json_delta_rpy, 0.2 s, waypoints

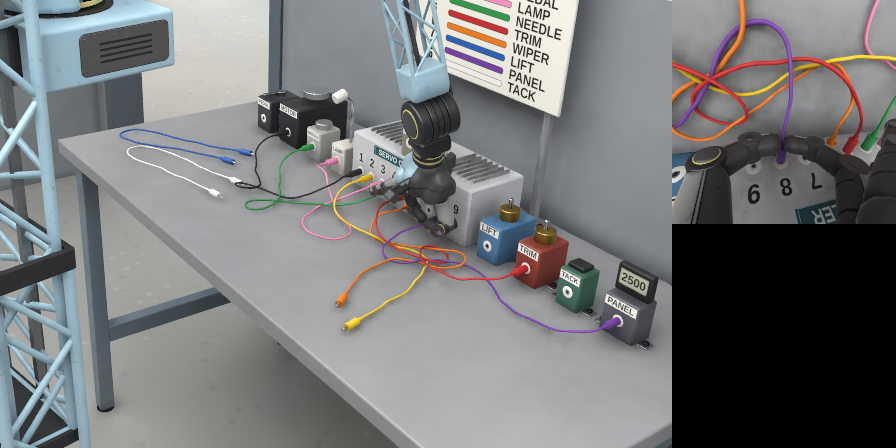R 744 -153 37, 31 19 -93, 12 96 24, 2, tips 0 -15 158, 30 125 157, 0 10 160, -30 125 157. Camera -595 -1159 866, 65 61 -45, 70 -72 4

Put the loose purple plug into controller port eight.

{"arm": {"position": {"x": 4.2, "y": -1.3, "z": 1.0}, "grip": 0.00, "thumb": {"thumb_x": 0.0, "thumb_y": 1.3, "thumb_z": -0.7}, "index": {"index_x": 0.0, "index_y": -2.0, "index_z": 2.0}, "middle": {"middle_x": 0.0, "middle_y": -4.4, "middle_z": -2.0}, "ring": {"ring_x": 0.0, "ring_y": -2.1, "ring_z": 1.6}}}
